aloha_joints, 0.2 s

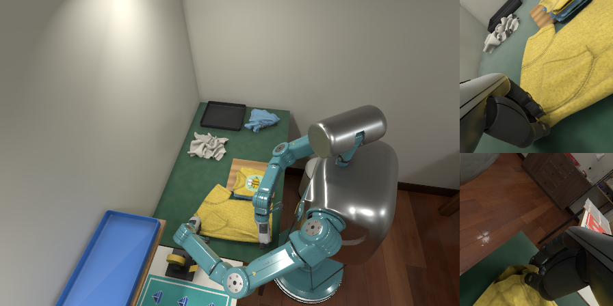R joints 56 -7 -87 89 62 -61 -23, 246 196 38, 0 0 -100, -38 92 0, 0, tips 16 44 121, 22 56 125, 4 53 124. L joints 57 44 -56 71 88 -63 -54, 546 280 32, -3 7 -100, -42 91 8, 0, tips 16 -39 124, 21 -55 126, 4 -54 124. Torso joints 298. Base. Camera 164 594 1195, 30 -54 -78, -90 -43 -5
[0.993, 0.772, -0.973, 1.236, 1.541, -1.093, -0.936, 0.00, 0.016, -0.039, 0.124, 0.021, -0.055, 0.126, 0.004, -0.054, 0.124, 0.976, -0.124, -1.515, 1.546, 1.083, -1.073, -0.403, 0.00, 0.016, 0.044, 0.121, 0.022, 0.056, 0.125, 0.004, 0.053, 0.124, 0.298, 0.000, 0.000, 0.000]

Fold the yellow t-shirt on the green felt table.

[1.040, 0.782, -1.009, 1.262, 1.481, -1.156, -0.864, 0.00, 0.020, -0.072, 0.107, 0.020, -0.031, 0.113, 0.005, -0.044, 0.119, 0.983, -0.161, -1.511, 1.526, 1.080, -1.082, -0.389, 0.00, 0.020, 0.070, 0.107, 0.019, 0.034, 0.114, 0.004, 0.045, 0.119, 0.298, 0.000, 0.000, 0.000]
